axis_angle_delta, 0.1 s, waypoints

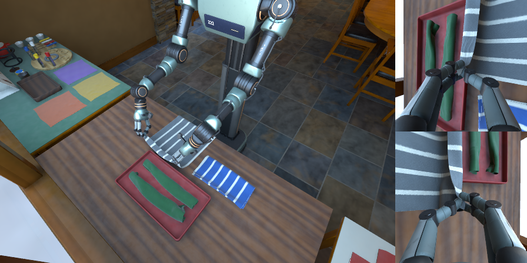R 648 -125 871, 43 38 -82, 88 0 47, 0, tips 0 -4 142, 12 4 144, -12 7 144. L 656 125 878, 43 -38 -82, -88 0 -47, 0, tips 0 2 145, 12 -1 147, -12 -1 146. Base. Camera 976 508 1724, -49 -38 -78, -62 79 0

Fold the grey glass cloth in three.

right position: 0.0 0.0 -0.1; thumb: 0.0 1.2 -0.7; index: 0.0 -0.9 -0.5; middle: 0.0 -1.2 -0.5
left position: 0.0 0.0 -0.1; rotation: 0.77 -0.64 0.09 0.1; thumb: 0.0 -2.0 -1.2; index: 0.0 1.7 -0.9; middle: 0.0 1.5 -0.8
base: 0.0 0.0 0.0
